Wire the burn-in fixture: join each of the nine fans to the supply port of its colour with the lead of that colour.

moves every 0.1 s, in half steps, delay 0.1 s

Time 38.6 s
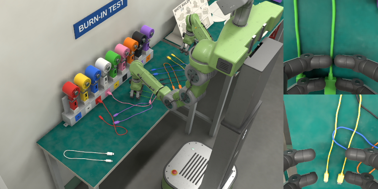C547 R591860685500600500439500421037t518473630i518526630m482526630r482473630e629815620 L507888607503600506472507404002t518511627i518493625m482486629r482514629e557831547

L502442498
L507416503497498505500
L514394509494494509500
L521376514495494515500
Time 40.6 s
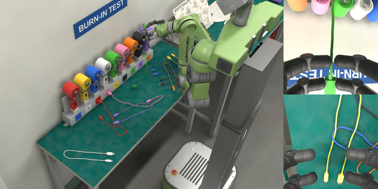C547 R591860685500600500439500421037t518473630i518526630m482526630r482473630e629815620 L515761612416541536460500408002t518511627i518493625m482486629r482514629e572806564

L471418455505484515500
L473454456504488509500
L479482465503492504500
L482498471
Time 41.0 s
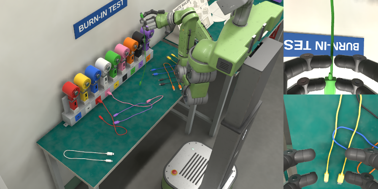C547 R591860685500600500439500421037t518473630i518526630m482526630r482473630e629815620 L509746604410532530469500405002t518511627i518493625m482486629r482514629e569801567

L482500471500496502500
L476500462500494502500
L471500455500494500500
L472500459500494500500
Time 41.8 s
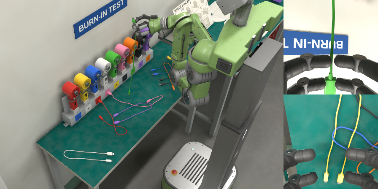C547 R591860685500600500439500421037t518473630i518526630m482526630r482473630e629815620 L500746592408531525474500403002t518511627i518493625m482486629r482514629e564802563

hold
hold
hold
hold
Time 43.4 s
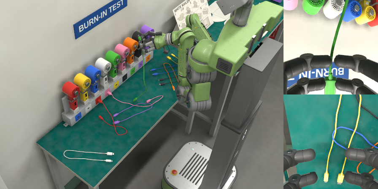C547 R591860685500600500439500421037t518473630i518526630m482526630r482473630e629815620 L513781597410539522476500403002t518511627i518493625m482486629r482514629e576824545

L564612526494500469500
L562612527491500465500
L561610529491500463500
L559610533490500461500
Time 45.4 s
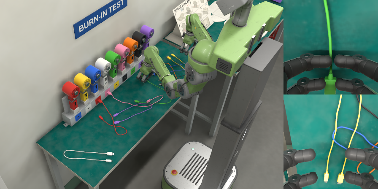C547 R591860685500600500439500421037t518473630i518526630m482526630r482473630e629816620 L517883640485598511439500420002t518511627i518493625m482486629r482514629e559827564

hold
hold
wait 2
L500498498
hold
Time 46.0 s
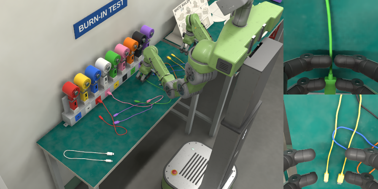C547 R591860685500600500439500421037t518473630i518526630m482526630r482473630e629816620 L517883641485598512439500420002t518511627i518493625m482486629r482514629e559827564

hold
L485496509502502500500t500498498i500503498m500511494r500489494
L471496520t500491494i500513491m500521486r500479486
L466496523t500485490i500520485m500528478r500472478
L471500520r500471477
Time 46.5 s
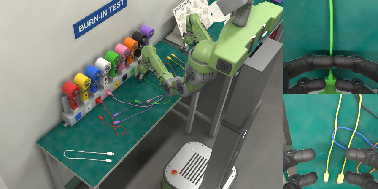C547 R591860685500600500439500421037t518473630i518526630m482526630r482473630e629816620 L512883644485598512439501421000t519508625i518496624m482486628r482514629e556824568

L478498514t500492496i500514490m500525483r500475482
L485498509502500500500t500496498i500509493m500520487r500479487
L491496506t500500499i500504497m500515492r500484491
L494496503t500504502i500498500m500510495r500490495
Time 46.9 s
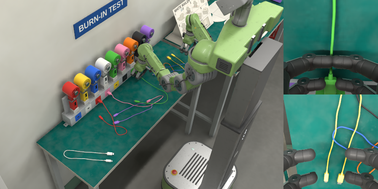C547 R591860685500600500439500421037t518473630i518526630m482526630r482473630e629816620 L508883647486598513439501421000t519508625i518496625m482486628r482514629e554821571

L494494501t500508504i500492503m500504499r500496498
L496492501500500500500t500509504i500488505m500499501r500501500
L496490501t500499499i500502499m500511494r500488494
L494488503t500486491i500518487m500523484r500476484
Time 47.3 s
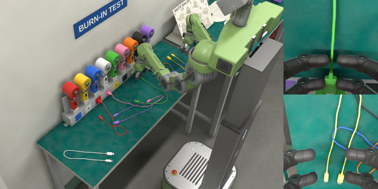C547 R591860685500600500439500421037t518473630i518526630m482526630r482473630e629816620 L508882648486598513439501421011t519516629i518488628m482486629r482515629e553820571

L494492501t500481486i500526478m500529476r500471476
L493494503t500483490i500522484m500532476r500467475
L491496506502500502500
L487496507t500483490
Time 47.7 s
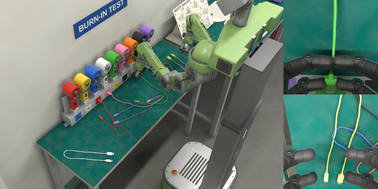C547 R592860685500600500439500421037t518473630i518526630m482526630r482473630e629816620 L507881648486598513439502421000t519509627i518495625m482487629r482515630e553820572

L485496509503500504500t499482488i500524482m500533474r500466473
L482498512r500466473
L484498511t500482486i500525480m500534473r500465472
L483498509502500502500
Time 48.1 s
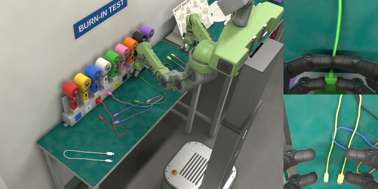C547 R592860685500600500439500421037t518473630i518526630m482526630r482473630e629816620 L506881649485598514439502421000t518508628i518495626m482487630r482515630e552819573

L480498512503500504500
L476498515t501481485i500525478
Li500526478m500535473r500464472
Li500526477
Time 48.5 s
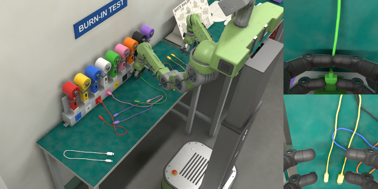C547 R592859684499600500439500421037t518473630i518526630m482526630r482473630e629816620 L506881649483597515439502421000t519507629i518495627m482487630r482515630e552819573

hold
Lm500535472
Li500525478m500534473r500465472
L483496509t500489491i500516487m500525483r500473482
L489496504t500506499i500496499m500505496r500494495
L494496501t500518503i500480503m500488500r500510500
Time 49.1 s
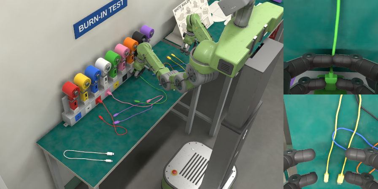C547 R592860685500600500439500421037t518473630i518526630m482526630r482473630e629816620 L506881649483597515439502421000t519509628i518495627m482487630r482514630e553820572

L498496498t500520504i500476504m500485501r500514501
L500492498i500475503m500484501r500515501
Lt500506501i500488501m500493501r500508501
L505494495t500501500i500498500r500502500
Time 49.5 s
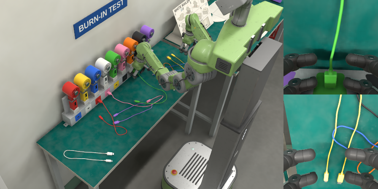C547 R591860685500600500439500421037t518473630i518526630m482526630r482473630e629816620 L505881650483597515439502421042t519528632i518470631m482472630r482528631e553820572

L505494495t500499499m500501500r500499500
L505488495t500499498i500503500
L510480490t500499499m500501500
L524466479
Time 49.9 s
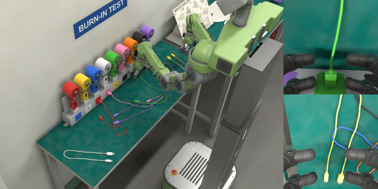C547 R592860685500600500439500421037t518473630i518526630m482526630r482473630e629816620 L506879649483597515439502421039t519527631i518472631m482472631r482528631e553820571

L544456463500502500500
L568456440500510500500
L580464417498520498500
L553478394495532497500
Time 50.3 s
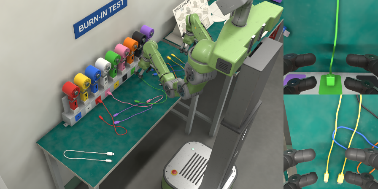C547 R591860685500600500439500421037t518473630i518526630m482526630r482473630e629816620 L517871639484597516435502424038t519527631i518473631m482473631r482527631e559826564

L513490379495544497500
L477500374493552495500
L456504378493556495500
L448504382493558497500
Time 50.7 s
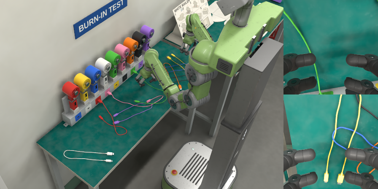C547 R591860685500600500439500421037t518473630i518526630m482526630r482473630e629816620 L518869615491598517414501449038t519527631i518473631m482473631r482527631e565832546

L449504384491560498500
L451504385492564500500
L451504387492564500500
L452504389492564502500
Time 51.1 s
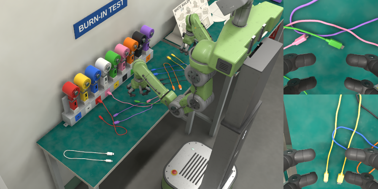C547 R591860685500600500439500421037t518473630i518526630m482526630r482473630e629816620 L508870591500599515400501491038t519527631i518473631m482473631r482527631e565832536

L450504390492566502500
L452504389493566503500
L452504389491566504500
L452504389491566506500
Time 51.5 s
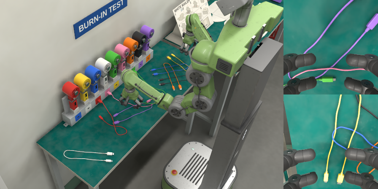C547 R591860685500600500439500421037t518473630i518526630m482526630r482473630e629816620 L497870568504599510407500537038t519527631i518473631m482473631r482527631e563828532

L452504389493566505500
L454502389493566505500
L454502389493566505500
L451504385495564507500
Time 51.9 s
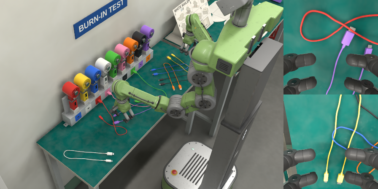C547 R591860685500600500439500421037t518473630i518526630m482526630r482473630e629816620 L487871546504600503435500576038t519527631i518473631m482473631r482527631e559824529

L451504383495562507500
L451502383497558507500
L450502381497556507500
L450502379498554509500
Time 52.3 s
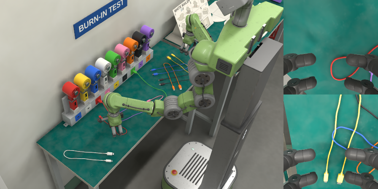C547 R591860685500600500439500421037t518473630i518526630m482526630r482473630e629816620 L475872518501600501479499598038t519527631i518473631m482473631r482527631e550820522

L450504381498548509500
L458504398499536506500
L469500423499524504500
L483500456498514502500
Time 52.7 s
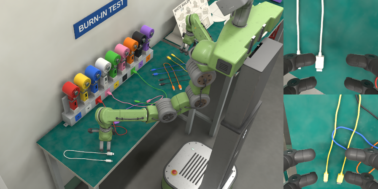C547 R591860685500600500439500421037t518473630i518526630m482526630r482473630e629816620 L466873499498600501504499600038t519527631i518473631m482473631r482527631e544817516

hold
hold
hold
hold
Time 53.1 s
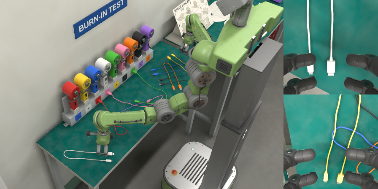C547 R591860685500600500439500421037t518473630i518526630m482526630r482473630e629816620 L464873496497600501509500600038t519527631i518473631m482473631r482527631e541816514

L502498500
L504498501
hold
hold
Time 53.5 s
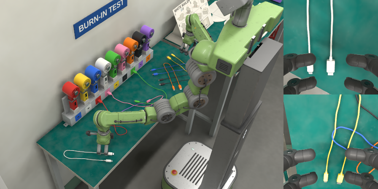C547 R591860685500600500439500421037t518473630i518526630m482526630r482473630e629816620 L465873496497600501508500600038t519527631i518473631m482473631r482527631e541816514

hold
L502510500498498500500t500496500i500505500m500505500r500495500
L500524500496498499500
L500536500494500499500i500505500m500505500r500495500
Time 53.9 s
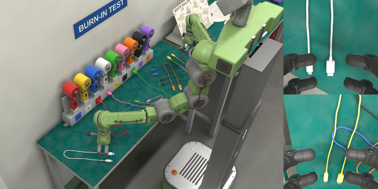C547 R591860685500600500439500421037t518473630i518526630m482526630r482473630e629816620 L465875496497600500508501600034t519525631i518475631m482475631r482525631e541817515

L500544502492500500500t500500499i500501500m500501500r500499500
L502540502t500500499i500503499m500503499r500497499
L500530502i500502500m500502500r500498500
L502526500498500500500i500501500m500501500r500499500
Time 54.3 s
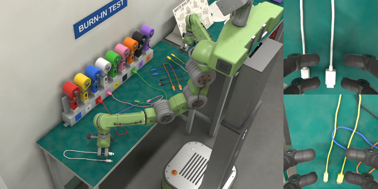C547 R591860685500600500439500421037t518473630i518526630m482526630r482473630e629816620 L464884496498600495508505600028t519523630i518479630m482479630r482521630e541820516

L502524500t500498500i500504499m500504499r500496499
L502516500i500502500m500502500r500498500
L502510500t500495501i500503501m500503501r500497501
Lt500499500i500501500m500501500r500499500
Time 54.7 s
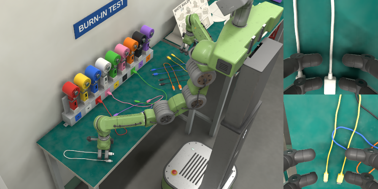C547 R591860685500600500439500421037t518473630i518526630m482526630r482473630e629816620 L464888496498600495508506600024t519521630i518481630m482481630r482519630e541821516

Lt500496499i500506498m500506498r500494498
L502502500t500494497i500511495m500511495r500489496
Lt500493497i500511495m500511495r500489495
Lt500494498i500508496m500510496r500491496
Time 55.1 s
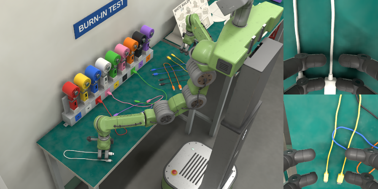C547 R591860685500600500439500421037t518473630i518526630m482526630r482473630e629816620 L464888496498600494508506600008t519515628i518491627m482486628r482514629e541821516

Li500504498r500491496
Li500502500
hold
L502498500500500500500i500500501
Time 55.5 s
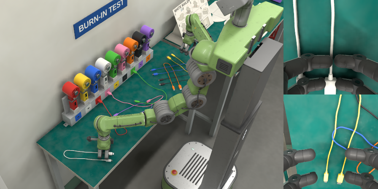C547 R591860685500600500439500421037t518473630i518526630m482526630r482473630e629816620 L464888496498600494508506600001t519511627i518494625m482486629r482514629e541821516

hold
hold
hold
hold
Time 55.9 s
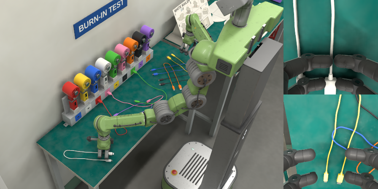C547 R591860685500600500439500421037t518473630i518526630m482526630r482473630e629816620 L464888496498600494508506600001t519511627i518494626m482486629r482514629e541821516

L502502500
L502506500502500502500
hold
hold
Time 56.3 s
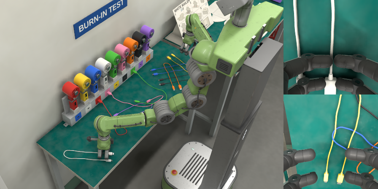C547 R591860685500600500439500421037t518473630i518526630m482526630r482473630e629816620 L464888496497600494508506600001t519511627i518494626m482486629r482514629e541821516

hold
hold
L504498499502500500500
L504488499
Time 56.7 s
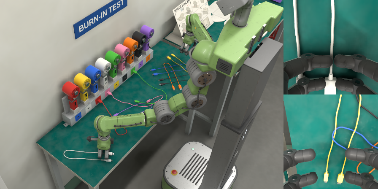C547 R591860685500600500439500421037t518473630i518526630m482526630r482473630e629816620 L464888496498600494508506600001t519511627i518494626m482486629r482514629e541821516

L502466498
L500446498502496500500
L496432499502474500500
L487426498504448499500
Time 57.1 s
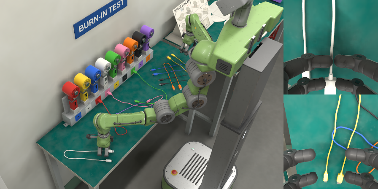C547 R591860685500600500439500421037t518473630i518526630m482526630r482473630e629816620 L464880496498600495504505600001t519511627i518494626m482486629r482514629e541819516

L479424496506430497500
L475424495506422497500
L473424495506420497500
L475424495507420497500
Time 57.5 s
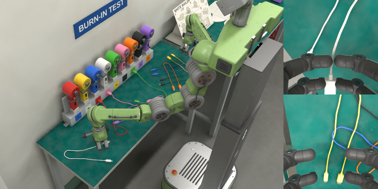C547 R591860685500600500439500421037t518473630i518526630m482526630r482473630e629816620 L459864495501600498454502589001t519511627i518494626m482486629r482514629e535813514

L475422495507420497500
L475422495509420494500
L475422495513422493500
Re498502502 L474422493517422495500e464442474
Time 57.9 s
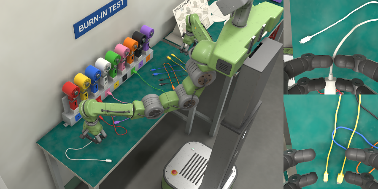C547 R591860685500600500439500421037t518473630i518526630m482526630r482473630e629816620 L453846494503600508409500542001t519511627i518494626m482486629r482514629e523801509

L478422492520422496500
L482422491522422498500
L488422492522424500500
L495420493525424503500
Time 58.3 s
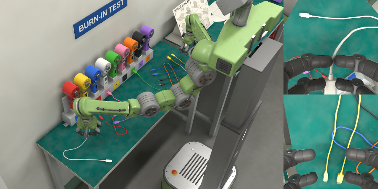C547 R591860685500600500439500421037t518473630i518526630m482526630r482473630e629816620 L448830493496597523401500486001t519511627i518494626m482486629r482514629e520793503

L503418493526424509500
L509418492525424511500
L513418491523424514500
L517418493522424518500
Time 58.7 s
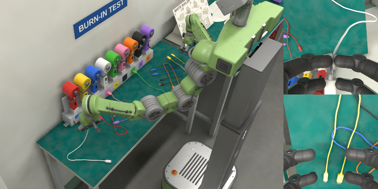C547 R591860685500600500439500421037t518473630i518526630m482526630r482473630e629816620 L447815492476592531420499440001t519511627i518494626m482486629r482514629e523795500

L523418493519426523500
L527416495518428527500
L529412494517432533500
L527414495513438534500
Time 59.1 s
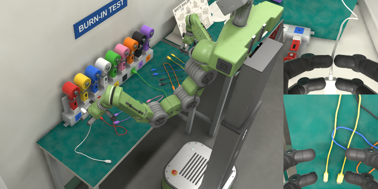C547 R591860685500600500439500421037t518473630i518526630m482526630r482473630e629816620 L452795490441578519468499405001t519511627i518494626m482486629r482514629e530807499

L520442498509462523500
L508476500504486509500
hold
hold
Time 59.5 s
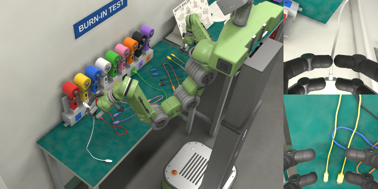C547 R591860685500600500439500421037t518473630i518526630m482526630r482473630e629816620 L453787489430571511485500401001t519511627i518494626m482486629r482514629e530810499

hold
hold
hold
hold
